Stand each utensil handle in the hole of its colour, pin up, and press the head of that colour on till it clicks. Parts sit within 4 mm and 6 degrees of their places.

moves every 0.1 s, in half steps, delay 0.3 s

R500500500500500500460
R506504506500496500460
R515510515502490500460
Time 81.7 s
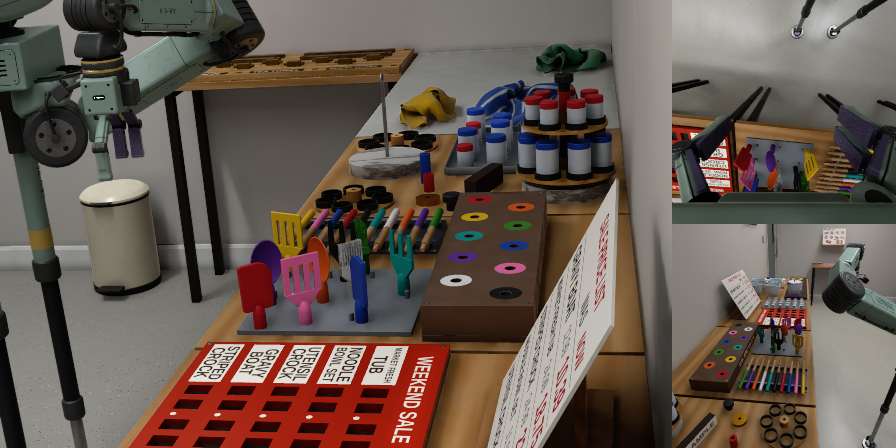C518 R408602669500600500510500600120e449562747

R530522530506478498460
R548534549508466497460
R565546563510454495460
R576552572512448495460
R580556578512444493460
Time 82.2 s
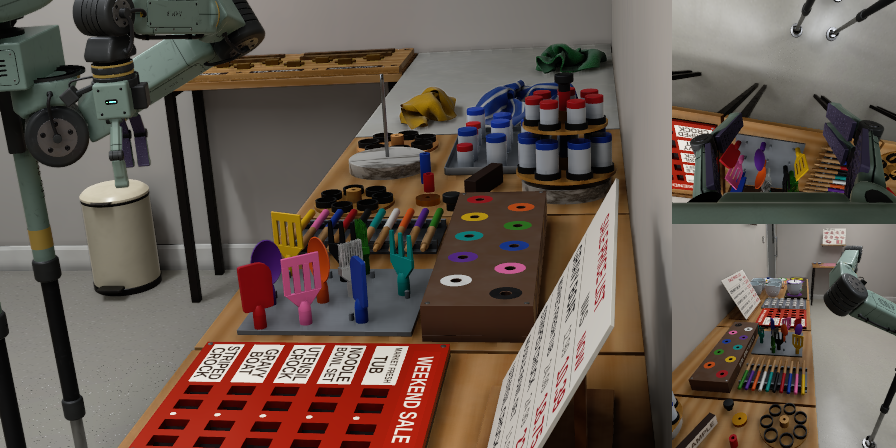C518 R414606674501600503495497600091e448563754

R580556580511444491460
R580554578511444489460
R580554576513444489466
R580556578513444487500
R582558580511444485500
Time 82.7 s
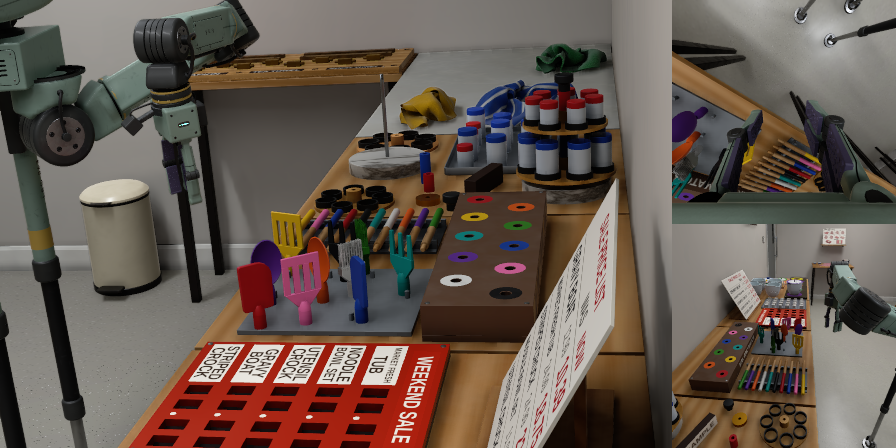C518 R432619692502599512453490588050e444567771

R580554576511446483500
R582554578511444481500
R576552572511448481500
R571548567509454483500
R556538552507464485500
